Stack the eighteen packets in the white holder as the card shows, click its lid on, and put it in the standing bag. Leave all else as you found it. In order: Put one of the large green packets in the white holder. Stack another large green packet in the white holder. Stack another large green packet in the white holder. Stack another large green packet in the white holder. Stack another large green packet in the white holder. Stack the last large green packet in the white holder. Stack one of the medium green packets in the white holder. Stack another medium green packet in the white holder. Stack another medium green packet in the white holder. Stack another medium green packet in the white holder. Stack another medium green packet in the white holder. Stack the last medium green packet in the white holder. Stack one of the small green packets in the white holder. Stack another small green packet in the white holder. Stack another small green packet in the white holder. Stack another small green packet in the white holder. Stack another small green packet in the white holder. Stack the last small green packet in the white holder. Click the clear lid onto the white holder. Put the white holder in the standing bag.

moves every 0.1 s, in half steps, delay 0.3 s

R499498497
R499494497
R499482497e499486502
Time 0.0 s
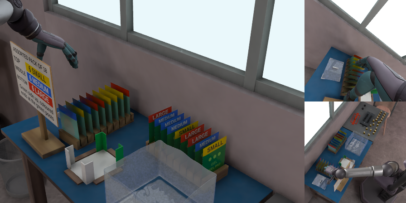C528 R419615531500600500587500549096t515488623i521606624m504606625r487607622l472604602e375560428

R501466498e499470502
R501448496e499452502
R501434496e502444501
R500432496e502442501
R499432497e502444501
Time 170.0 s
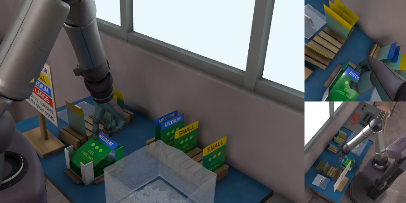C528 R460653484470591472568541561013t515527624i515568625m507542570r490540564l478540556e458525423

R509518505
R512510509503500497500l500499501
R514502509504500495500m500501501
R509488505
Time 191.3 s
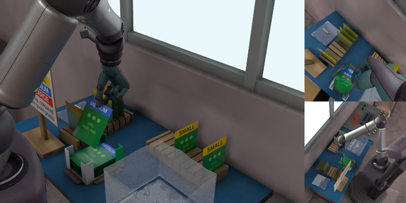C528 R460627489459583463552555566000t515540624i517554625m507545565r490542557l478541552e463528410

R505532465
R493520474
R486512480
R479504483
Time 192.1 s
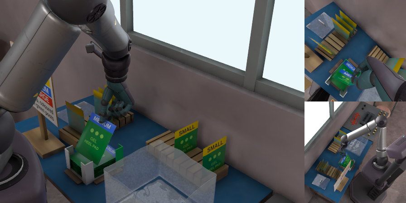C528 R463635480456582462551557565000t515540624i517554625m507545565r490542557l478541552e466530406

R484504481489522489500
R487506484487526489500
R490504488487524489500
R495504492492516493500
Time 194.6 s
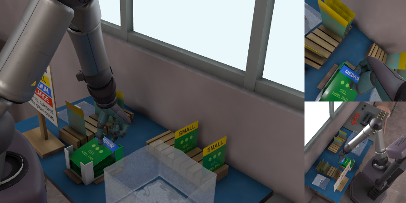C528 R464655482472593475569537562015t515526624i515568625m506544572r490541564l479538558e461527421

R512502509503500497500m500499501
R510490508503498497500
R507474503
R517452494503490499500
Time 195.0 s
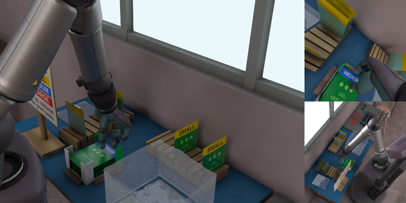C528 R465659483475594477570534563015t515526624i515568625m507544574r490541566l478539559e461528425

R533434487504480500500
R552430481507468498500
R567436476509460499500e527514386
R574444475511456500500
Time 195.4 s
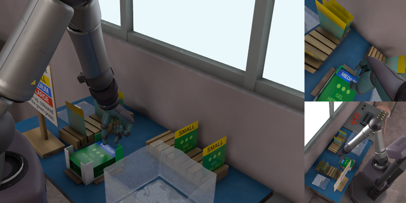C528 R468654484477595478568532565014t515526624i515568625m507543574r490540566l478539560e460527422

R579448473511452500500
R580450471511452500500
R580452471511450500500
R580454471511450500500
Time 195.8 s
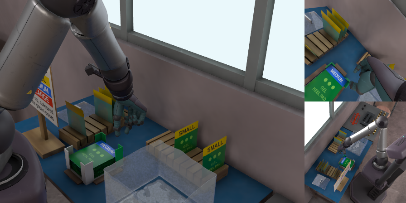C528 R478645481481596477553529579014t515526624i515568625m507543574r490540566l478539560e462527406

R582458471511450500500
R582464471511450498500e551598417
R580468471511450498500
R580474471511452500500
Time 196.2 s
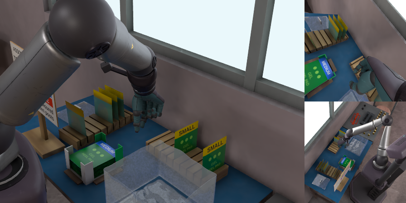C528 R491637477487597479530524592014t515526624i515568625m507543574r490540566l478539560e471537388

R579478473511452500500
R579482473511452500500
R579486473511450500500
R579490473511450500500
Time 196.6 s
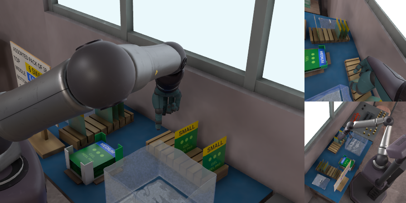C528 R504632472493598482505518598014t515526624i515568625m507543574r490540566l478539560e478552375

R579496473509450499500
R579500473510452497500e539572521
R579502473510452497500
R579504473511452498500
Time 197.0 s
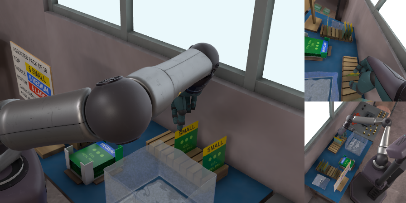C528 R517630468497599487478512597014t515526624i515568625m507543574r490540566l478539560e484565372

R579506473511452500500
R574508475509454499500
R567512476507458498500
R547520484505470498500
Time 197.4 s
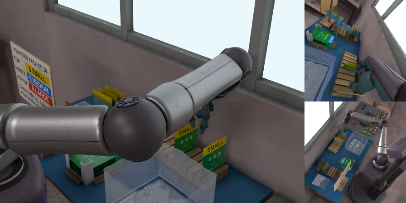C528 R530631464501600492454507588014t515526624i515568625m507543574r490540566l478539560e490576376

R527526491503482499500
R510522495
hold
hold
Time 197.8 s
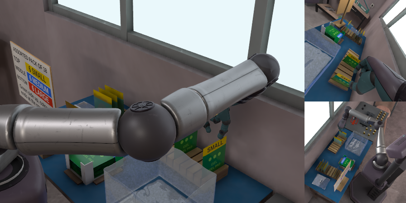C528 R541633461502600497436504577014t515526624i515568625m507543574r490540566l478539560e495582384

hold
hold
hold
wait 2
R497498501
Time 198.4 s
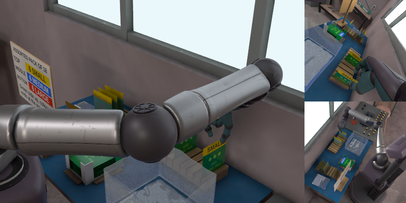C528 R542635461503600497435504576014t515526624i515568625m507543574r490540566l478539560e495584385

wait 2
R497504501t500510500i500490500
R496510500t500502500i500498500m500500499
R496520499t500502500i500497500m499500500
R499526497t500503500i500495500
R499526497t500503500i500496500
R501522498t500503500i500495500
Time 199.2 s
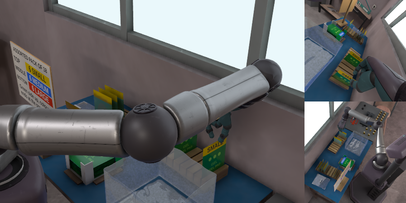C528 R541636461503600497435504576007t515531624i515563625m507543574r490540566l478539560e495584385

R499514497t500503500
Ri500496499
R498502499i500499500
Rt500502499i500497499m501500500
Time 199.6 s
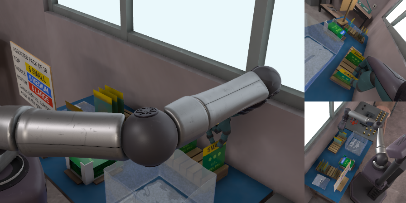C528 R542640461503600497435504576003t515533624i516559625m506543574r490540566l478539560e496586385

Rt500499500i500501500
Rt500503499i500497499m500500499r500500499l501501499
Rt500502501i500498501m500501500r500500501l501500500
hold
Rt500502501i501497501m500500501r500500501
